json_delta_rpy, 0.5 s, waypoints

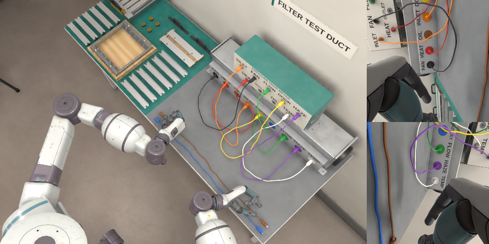R 782 -310 81, 24 -86 -45, 97 26 2, 10, tips 21 37 153, 23 80 155, 9 54 93. L 793 253 116, 29 83 -48, -95 29 -8, 10, tips 21 -37 153, 24 -80 155, 9 -54 92. Base. Camera 546 -370 1479, 18 37 -91, 75 -65 -12

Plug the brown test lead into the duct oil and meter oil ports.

{"right": {"position": {"x": -7.9, "y": -19.9, "z": -27.3}, "rotation": {"roll": 2.7, "pitch": -2.1, "yaw": -11.7}, "thumb": {"thumb_x": -0.1, "thumb_y": -0.4, "thumb_z": -0.2}, "index": {"index_x": -0.1, "index_y": -0.1, "index_z": 0.0}, "middle": {"middle_x": 0.0, "middle_y": 0.0, "middle_z": 0.1}}, "left": {"position": {"x": -9.1, "y": 41.7, "z": -59.5}, "rotation": {"roll": 0.1, "pitch": -0.3, "yaw": 11.5}, "thumb": {"thumb_x": 0.0, "thumb_y": 0.3, "thumb_z": -0.1}, "index": {"index_x": 0.1, "index_y": 0.1, "index_z": 0.0}, "middle": {"middle_x": 0.1, "middle_y": -0.2, "middle_z": -0.2}}}
